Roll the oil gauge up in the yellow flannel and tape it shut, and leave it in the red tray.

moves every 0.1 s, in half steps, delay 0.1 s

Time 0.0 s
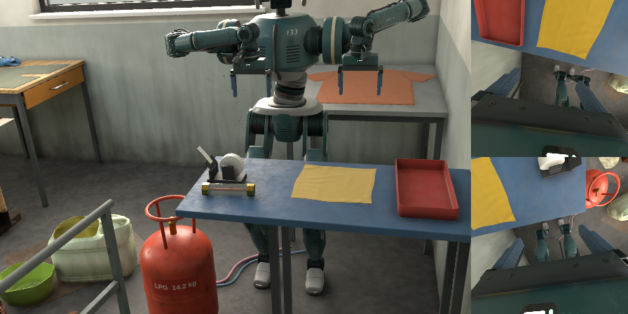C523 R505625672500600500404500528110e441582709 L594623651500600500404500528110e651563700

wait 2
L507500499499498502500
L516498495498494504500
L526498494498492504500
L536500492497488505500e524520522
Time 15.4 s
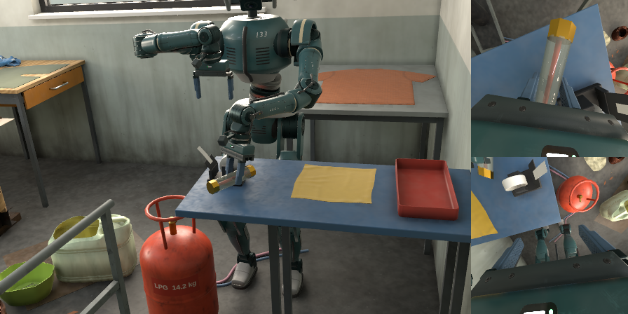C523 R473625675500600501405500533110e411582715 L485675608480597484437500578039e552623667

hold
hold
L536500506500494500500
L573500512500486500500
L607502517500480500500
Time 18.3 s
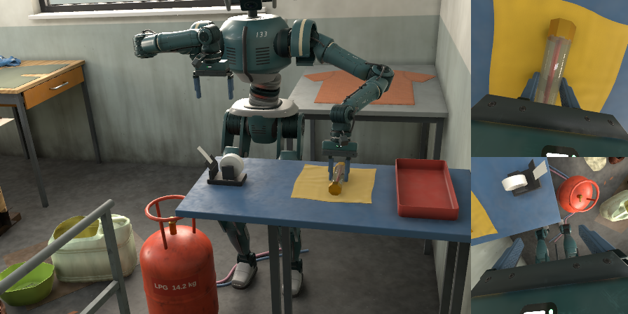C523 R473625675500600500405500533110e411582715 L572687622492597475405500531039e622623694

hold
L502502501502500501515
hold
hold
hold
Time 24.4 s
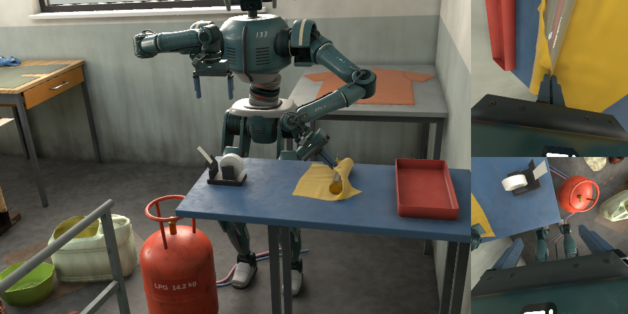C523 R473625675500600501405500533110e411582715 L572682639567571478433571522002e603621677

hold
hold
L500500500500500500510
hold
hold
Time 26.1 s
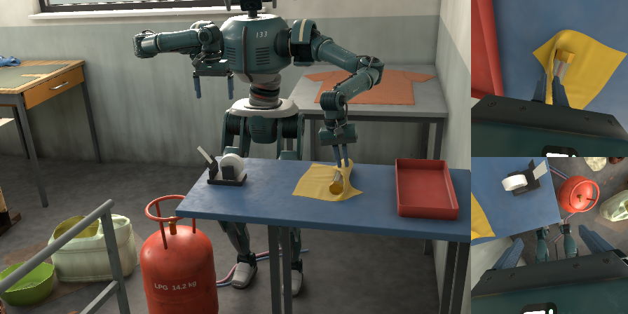C523 R473625675500600500405500533110e411582715 L575670610512599496406513531012e608610677

L512508461506502519500
L504504488
hold
hold
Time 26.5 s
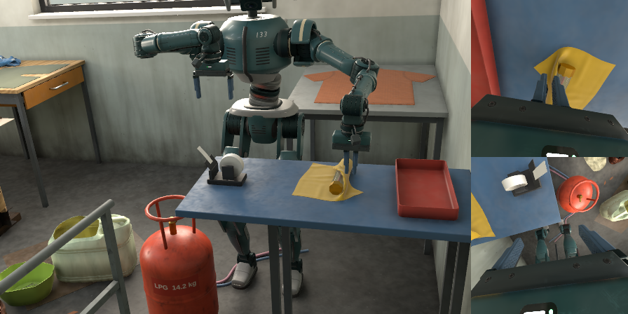C523 R473625675500600500405500533110e411582715 L577671603499600500405499532012e602611673

hold
hold
L523528503500500500522
L545556506
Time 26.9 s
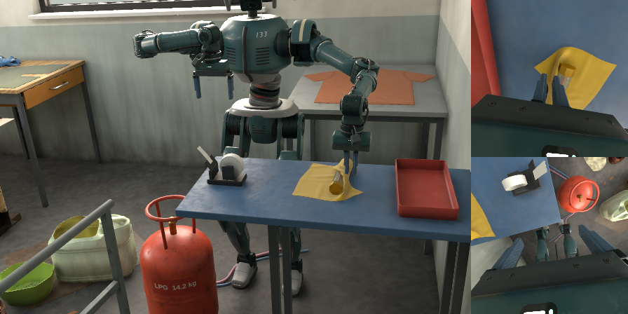C523 R473625675500600500405500533110e411582715 L579673603500600500405500532018e603612674

L538574505
L515572501
L502558501
L500536500
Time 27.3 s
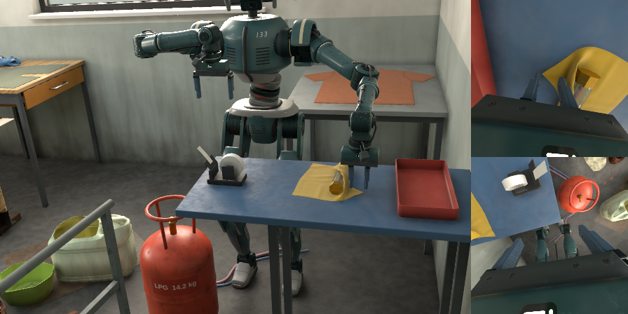C523 R473625675500600501405500533110e411582715 L584687604500600500405500532034e602617675

L502518501
hold
hold
hold
L500506500501500498490
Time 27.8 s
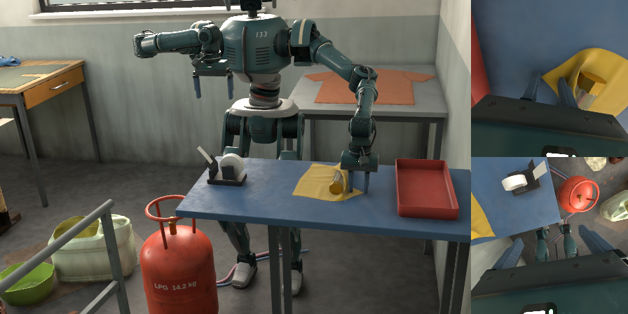C523 R473625675500600500405500533110e411582715 L584689604499600500405500532034e602618675

L500506500501500498490
L502506501500500500490
L502506501500500500490
L502506501501500498490
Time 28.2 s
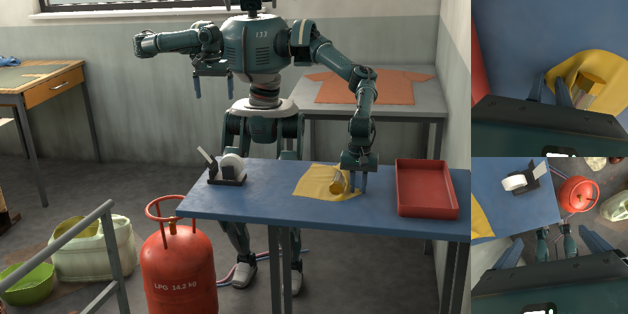C523 R473625675500600500405500533110e411582715 L584689604500600500405500532018e602618675

L500506500501500498493
L502506501500500500494
hold
L502506501500500500495
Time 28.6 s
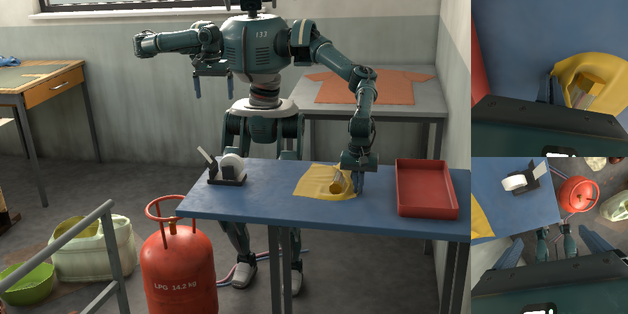C523 R473625675500600500405500533110e411582715 L584689604500600500405500532004e602618675

hold
hold
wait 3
L501488498499500490500
L498470495494500481500
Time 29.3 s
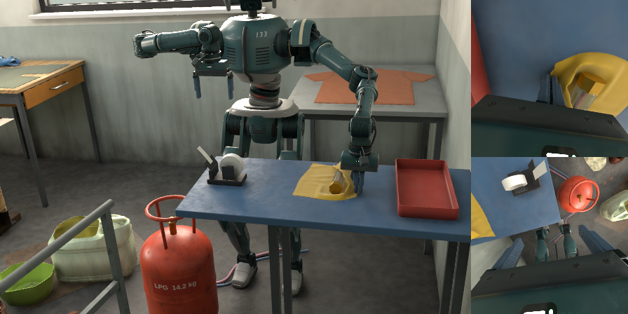C523 R473625675500600500405500533110e411582715 L584689604500600500405500532002e602618675

L485448490489500469500
L473440487487498461500
L458446482487500461500
L446460478489500462500
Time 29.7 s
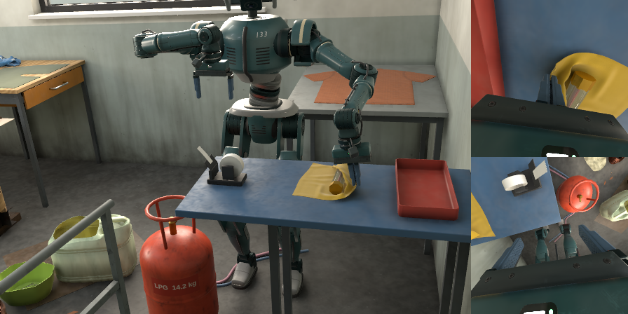C523 R473625675500600501405500533110e411582715 L580678601523597492408525530002e598614672

L439472478487500461500
L435482481485500460500
L436498488485500460500
L438512493487500461500
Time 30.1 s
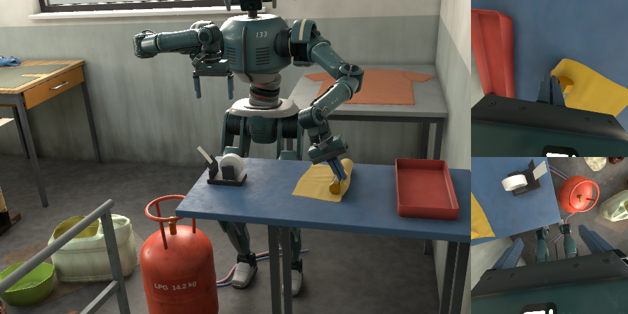C523 R473625675500600501405500533110e411582715 L567673597549586484419552527002e581614666

L448524499489500469500
L462530502493500480500
L478530504495500488500
L487524502498500492500
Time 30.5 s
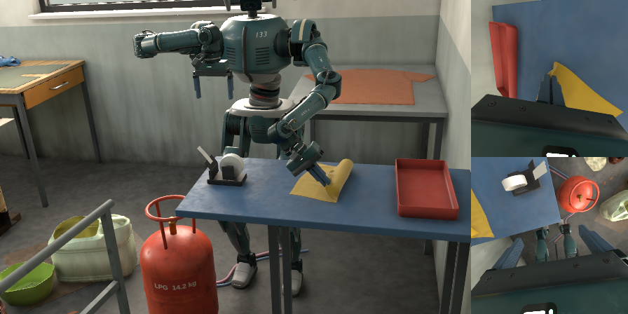C523 R473625675500600501405500533110e411582715 L558678597565573479431569523002e567619665

L493514501
hold
hold
hold
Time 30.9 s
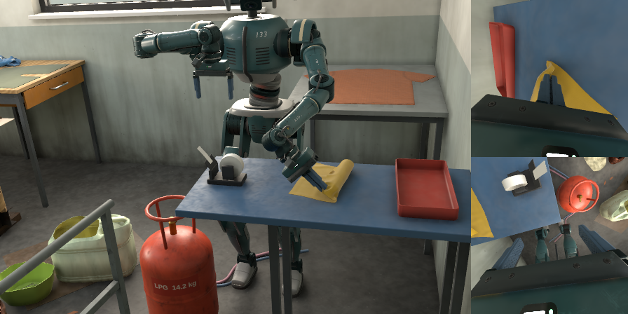C523 R473625675500600501405500533110e411582715 L556681597567571478433570522002e564620665

hold
L500500500498500499510
hold
hold
hold
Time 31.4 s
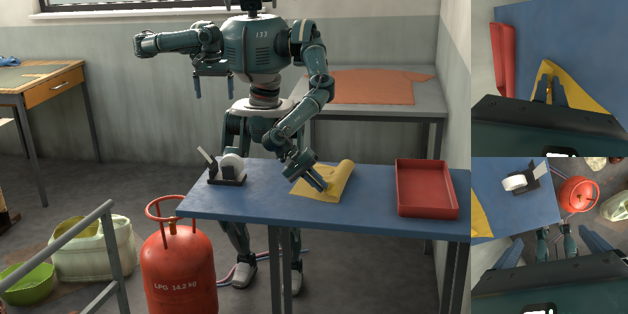C523 R473625675500600501405500533110e411582715 L556681597567571478433571522012e565620665

L495494502502500501500
L485480508e502484496
L488472523505500512500
L513472543511500531500
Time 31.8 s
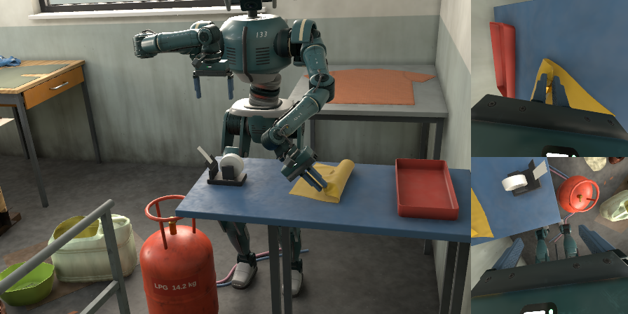C523 R473625675500600501405500533110e411582715 L555679598567571478433570522012e565619665

L544476562518500551500
L569480578525500568500
L574480581525500571500
L566480572521500562500e642476574
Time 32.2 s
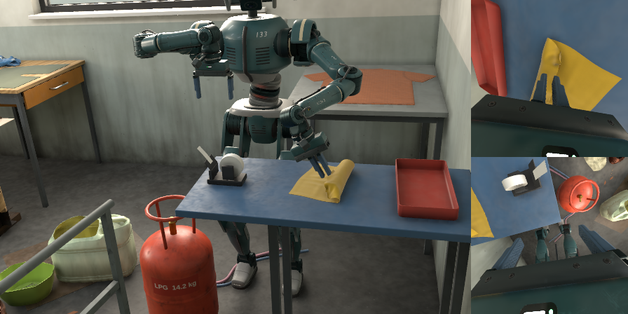C523 R473625675500600501405500533110e411582715 L562674610539591487414541529012e593615670

L544484549516500543500
L520492522509498521500
L503500506503498506500
hold
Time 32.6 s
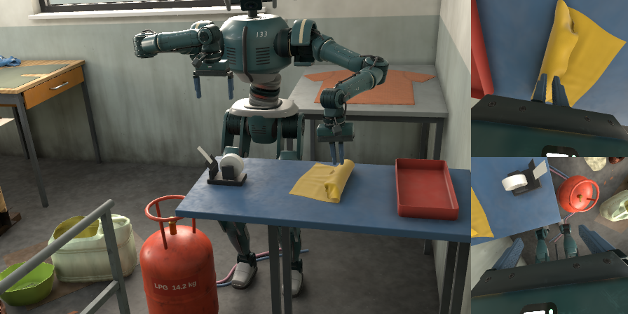C523 R473625675500600501405500533110e411582715 L571671621509600497406509532012e613611681

hold
hold
L501502498502504505540
L504506497504508514540
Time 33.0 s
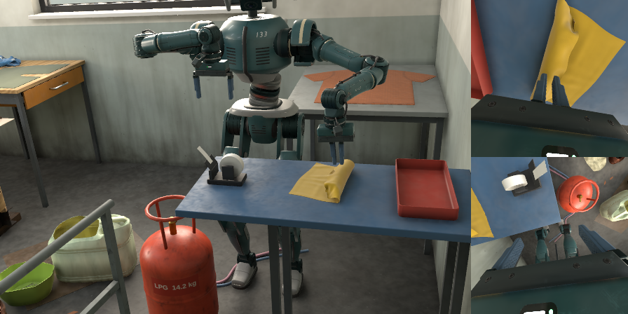C523 R473625675500600501405500533110e411582715 L571671621508600498405508532012e613611681

L508516498513516530540
L509524496522522548540
L510526494527516560540
L507524495529506564533
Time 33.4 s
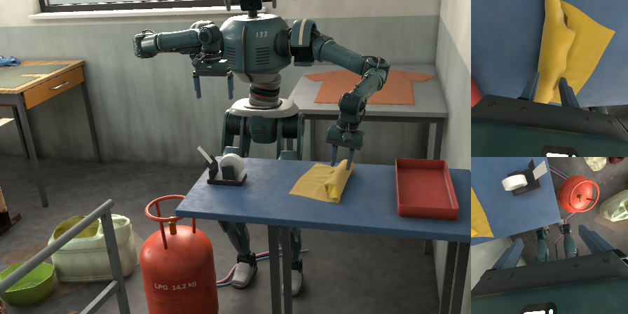C523 R473625675500600500405500533110e411582715 L573675620476596512413473542048e614614682

L498526499526502557500
L486532504517500536500
L482532508508500515500
hold
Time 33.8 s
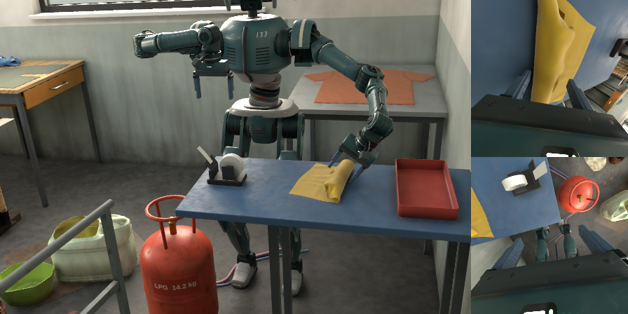C523 R473625675500600501405500533110e411582715 L571681621450583525425444537072e608620680

L499504502500500500500
L500500500500500500500
L500500500
L500504500500500500462
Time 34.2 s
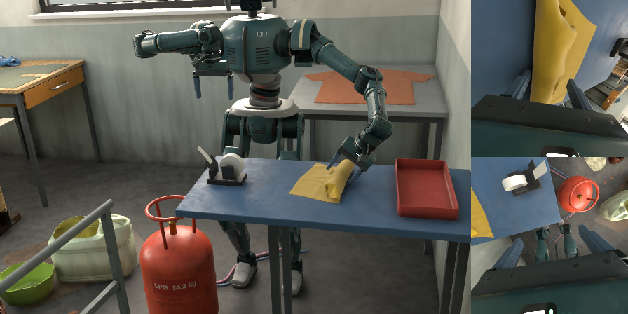C523 R473625675500600501405500533110e411582715 L571682621450583525426444537072e608621680

L500512500
L500516500
L500514500
hold
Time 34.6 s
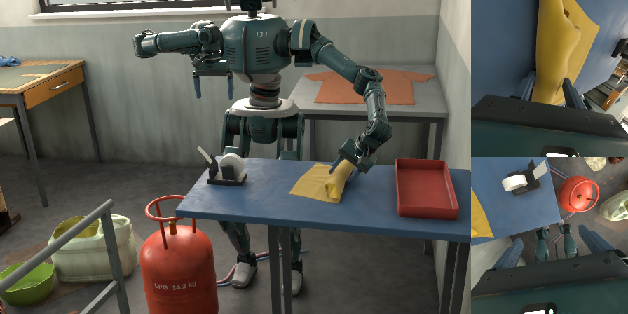C523 R473625675500600501405500533110e411582715 L571684621450583525426444537045e607622680

L498504499
L500506500497500494500
L502506501490500481500
L504508500481500460500
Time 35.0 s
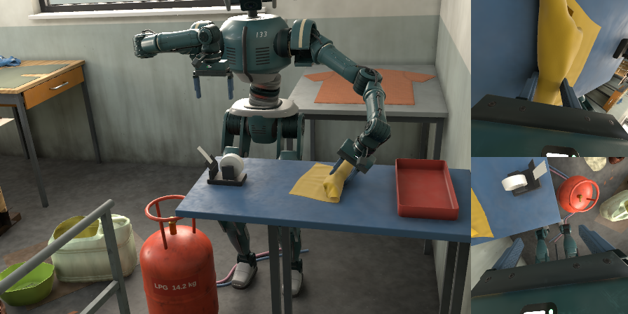C523 R473625675500600500405500533110e411582715 L571684621454586522423449538043e609621681

L506512501471498436500
L506512501461500420500e519470503
L509514500455500407500
L510510499450500403490
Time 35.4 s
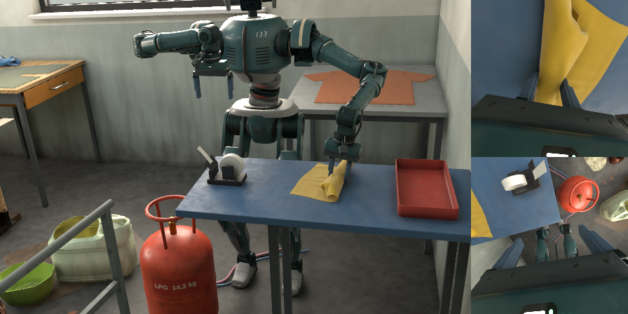C523 R473625675500600500405500533110e411582715 L571685621497600502410497544042e613616682

L508508498451500405500
L507508495458500418500
L505506496477500451500
L505510498492500482500
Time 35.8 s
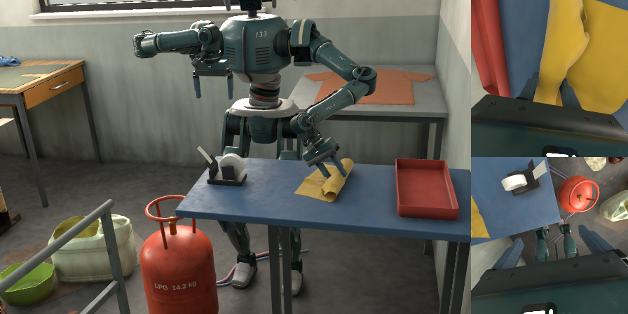C523 R473625675500600500405500533110e411582715 L572684620555579473429561535042e603619676

hold
hold
L504512500500500500530
L504508502
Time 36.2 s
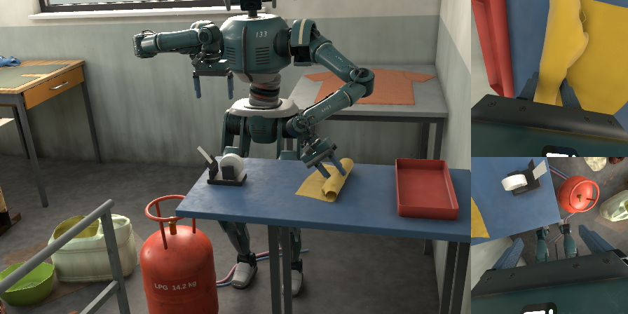C523 R473625675500600500405500533110e411582715 L572684620557577472431564534042e601620675

L497502505
L483488511506500506500
L476472514511500517500
L492464507524500547500
